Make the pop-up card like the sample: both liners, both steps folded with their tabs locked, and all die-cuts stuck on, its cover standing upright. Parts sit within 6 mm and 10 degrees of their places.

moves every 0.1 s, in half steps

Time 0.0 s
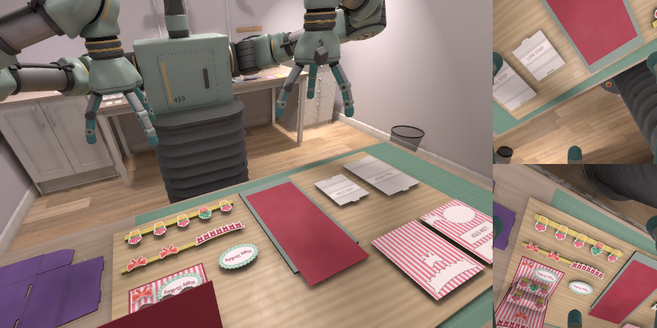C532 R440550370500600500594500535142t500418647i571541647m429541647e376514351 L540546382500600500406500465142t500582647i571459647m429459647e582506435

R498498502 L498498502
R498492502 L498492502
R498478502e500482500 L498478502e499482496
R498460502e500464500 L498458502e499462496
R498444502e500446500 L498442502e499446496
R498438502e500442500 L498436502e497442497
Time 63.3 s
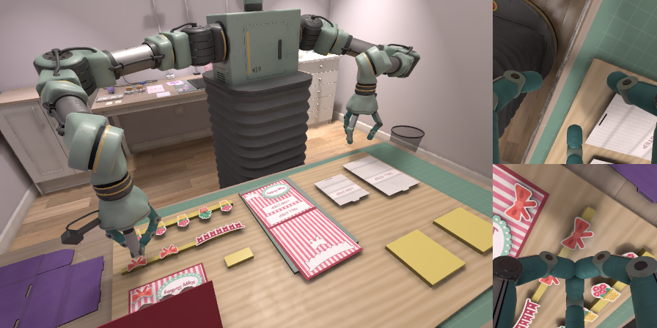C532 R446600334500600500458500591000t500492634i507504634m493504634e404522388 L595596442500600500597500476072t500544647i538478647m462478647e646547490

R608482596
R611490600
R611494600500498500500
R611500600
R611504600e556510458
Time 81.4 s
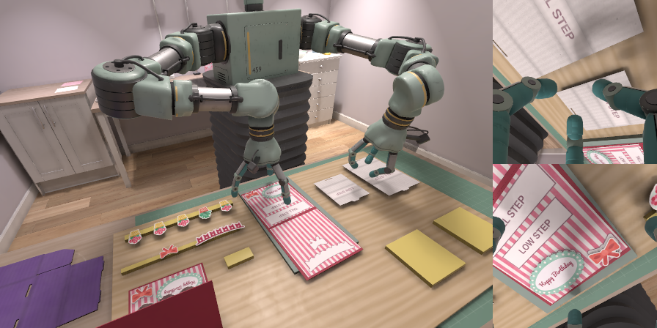C532 R512600379501600497430502571142t500420647i570540646m430540646e443527367 L582595389485595527535531412040t500528646i525486646m476486646e621534441

R524492497500472502500e533486492 L483510426505540511500
R526492496500470502500e533484492 L491516453502526508500t500500501i500500501m500500501
R528492498500468502500 L496514481
R530492497500468502500 Lt500501500
R530494497500468502500
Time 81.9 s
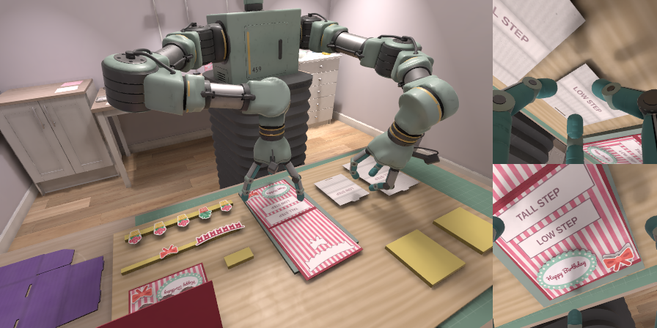C532 R517599378500600498415501553142t500420646i570540647m430540646e450523366 L580597380485594531520534408040t500528647i525486647m476486647e607532430

R530494495500468502500 L501498504
R528494496500468502500
R528492496500468502500
R528492498500468502500
R528492496500468502500
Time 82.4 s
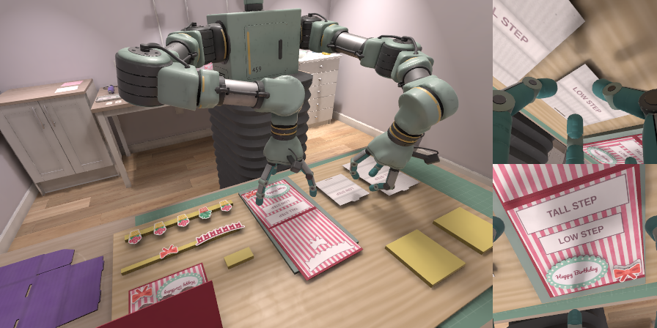C532 R524598376499600498405499531142t500420646i570540647m430540646e457521365 L580597380485594531520534408040t500528646i525486647m476486647e607532430

R528494498500468502500
R528494496500468502500
R528494496500468502500
R528492496501468504500
R528492496501468504500
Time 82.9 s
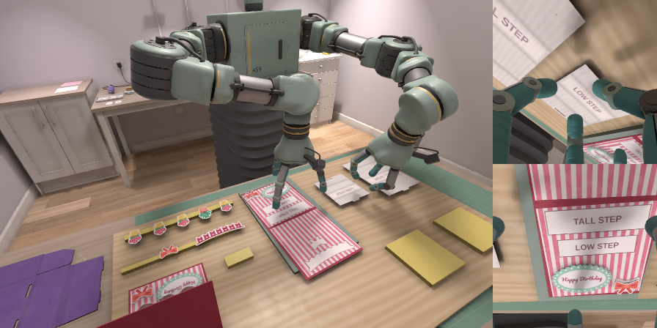C532 R530597374497600499400497506142t500420646i570540647m430540646e464519364 L580597380485594531520534408040t500528646i525486647m476486647e607532430

R528492498500468502500
R528494498500468502500
R528494498500468502500
R528492496500468502500
R528492496500468502500
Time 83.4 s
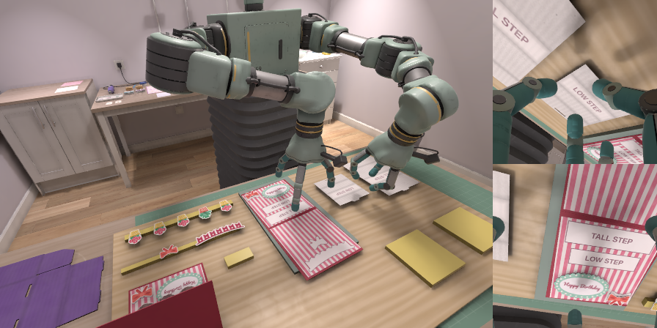C532 R536596373495600498402495481142t500420646i570540647m430540646e472516365 L580597380485594531520534408040t500528646i525486647m476486647e607532430

R528492496500470502500
R528494498500470502500
R524496497500472502500
R520500497500474502500
R514506499500482502500
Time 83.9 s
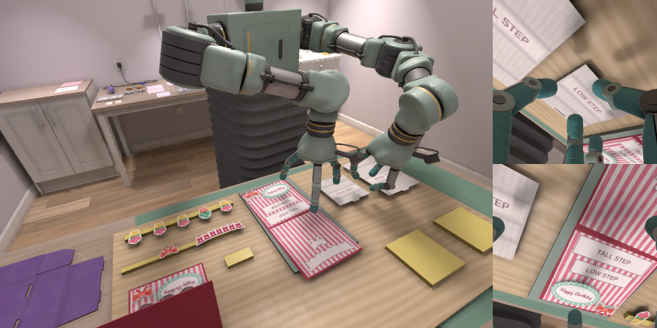C532 R541596372494600498408494461142t500420646i570540647m430540646e478514365 L580597380485594531520534408040t500528646i525486647m476486647e607532430

R510512500498490500500
R504516501
R500514502
R498508502500500500500
hold
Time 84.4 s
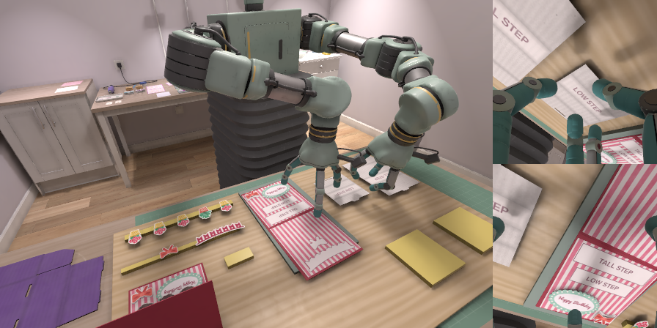C532 R542599372494600497410493458142t500420646i570540647m430540646e480516366 L580597380485594531520534408040t500528646i525486647m476486647e607532430

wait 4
R501496504 L499498504
hold
hold
hold
R497514505 L499514504
R497528507 L499528504
R497536507 L499540506500502498500
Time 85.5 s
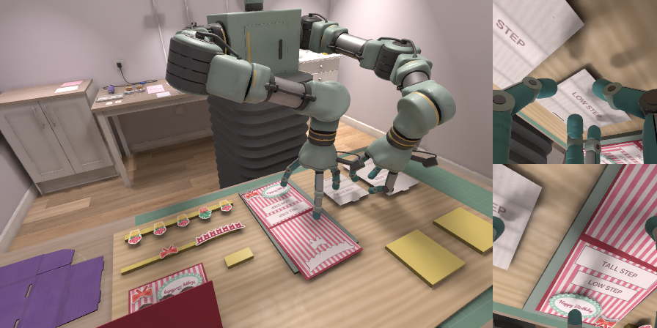C532 R542602372494600497409493458142t500420646i570540647m430540646e480518366 L580601380485594531520534408040t500528646i525486647m476486647e607534430

R498526502 L499536504
R498516502 L499530504
L497522507
L496512509
L494504512
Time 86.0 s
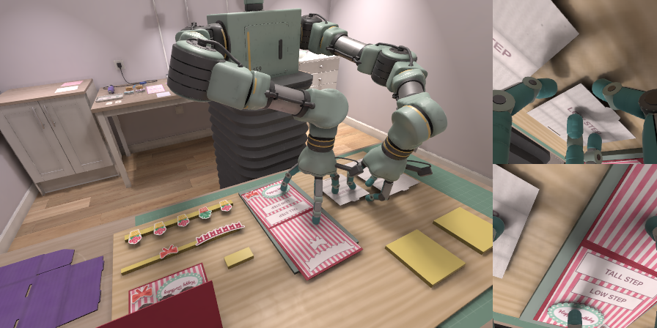C532 R542605372494600497409494458142t500419646i570540647m430540646e480520366 L580607381486594531520533408040t500528646i525486647m476486647e605538430

L494500512
L497498513
hold
Rt500500501
L497494505t500499500
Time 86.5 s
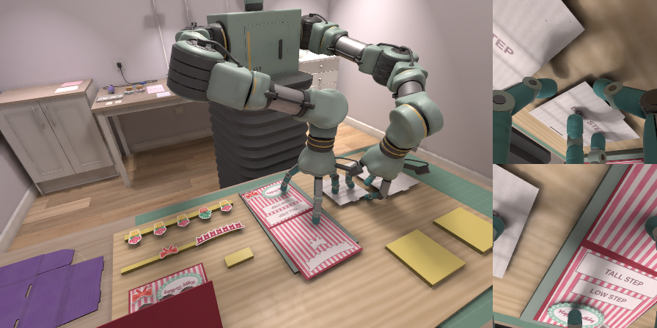C532 R542605372494600497409494458142t500419647i570540647m430540646e480520366 L579607382486594531520533408041t500529646i525486647m476486647e607538431

L497488507t500498500
L497484507
L498482509t500497500
L494482512
L493482516t500495499
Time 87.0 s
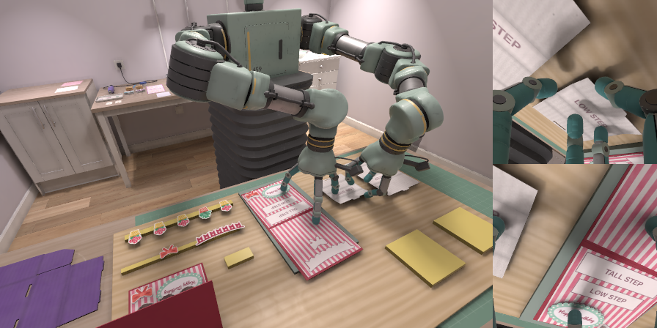C532 R542605372495600498409494458142t500419647i570540647m430540646e480520366 L579604383486594530520533408043t500532648i525486647m476486647e608537432

Rt500500499 L490484521
L489486525t500493498
L486490528t500492498
L489488525e510508510
L491490523t500497499
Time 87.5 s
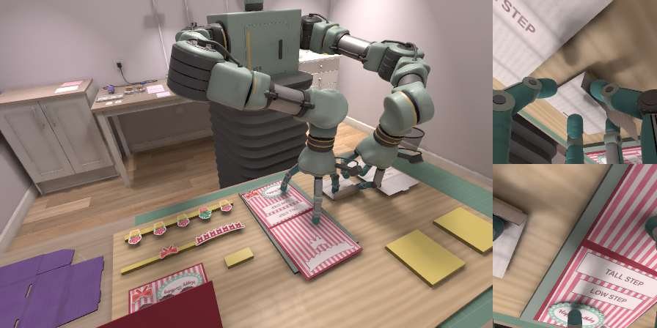C532 R542605372494600497409494458142t500419646i570540647m430540646e480520366 L577602388486594531520533408039t500526646i525486647m476486647e612536434

L491490523
hold
Lt500499500
Rt500501501 Lt500500499
Lt500501500
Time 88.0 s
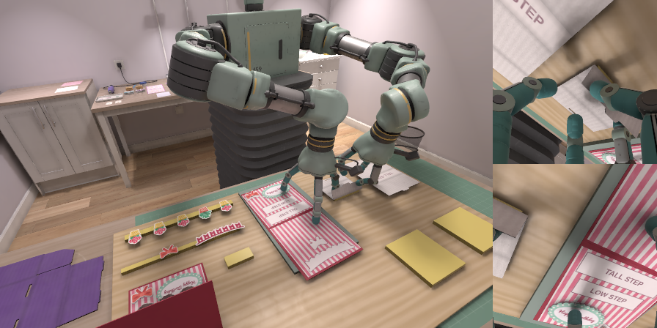C532 R542605372494600497409494458142t500419646i570540647m430540646e480520366 L576601390486594531520533408039t500526646i525486647m476486647e614537436

hold
Lt500501500
L497494503498496498500t500501500
L494488501492488494500
R495494503 L488480501485478487500t500501501
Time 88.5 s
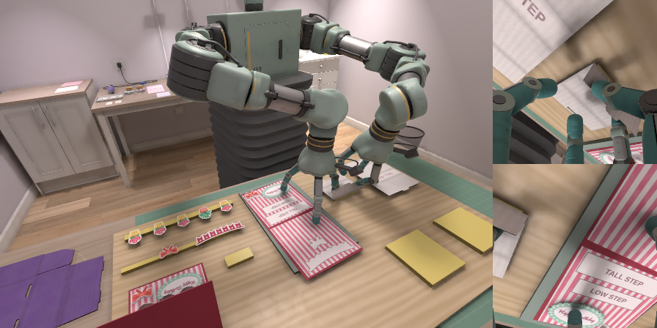C532 R542605372495600498409494458142t500419647i570540647m430540646e480520366 L576600389487595528524530408040t500527646i525486647m476486647e614537436

R487484507 L482474502475468479500
R480482513 L474478514465468473500
R479490515 L468494538454478471500
R481500517 L462510556446490471500
R488504511t500499500 L460520567442498472500e528520533
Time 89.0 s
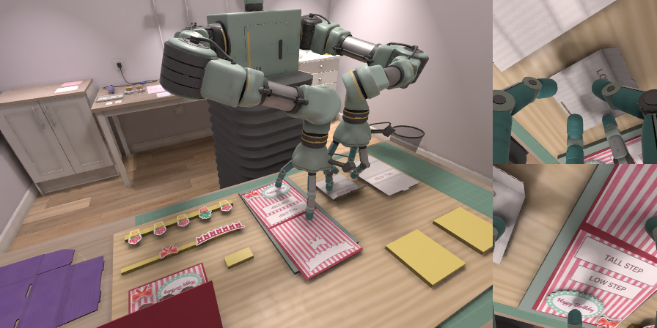C532 R538604375494600497409493458142t500420647i570540647m430540646e477519365 L570599395504600495542494410040t500528647i525486647m476486647e621540442

L463526562448500477500e516504517
L472536547463500484500e505496503
L484540528480500492500e498500498
L492536512e498504498
R500498502 L498526502e498502498
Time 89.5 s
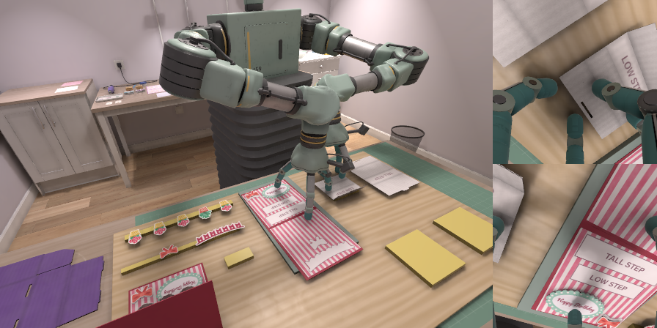C532 R538604375494600497410493458142t500419647i570540647m430540646e477519365 L566607402513596474540471413040t500528647i524486647m476486647e622540444

L502512498e499492496
L503502495e499488496
L505500493e501484496
L505500493
hold
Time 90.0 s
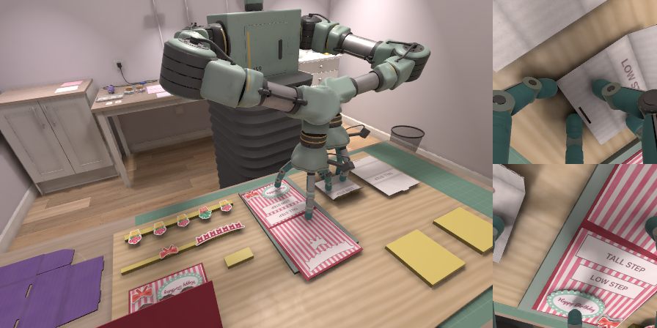C532 R538604375494600497410493458142t500419647i570540647m430540646e477519365 L566608400512596474540471413040t500528647i524485647m476486647e622537443

L502496498m499501500
L502492500i500501499m499501499
L502486500
L502482500
L503480495
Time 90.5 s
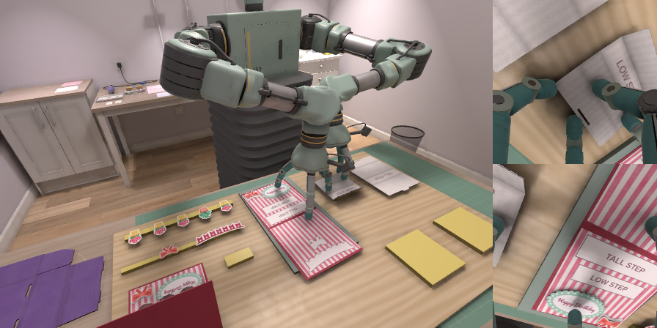C532 R538604375494600497410493458142t500419647i570540647m430540646e477519365 L567606400513596474540471413040t500528647i524485646m475485646e622536443

L504478491
L509478484
L511480477i500502500m500502500
L511484477
L511486477
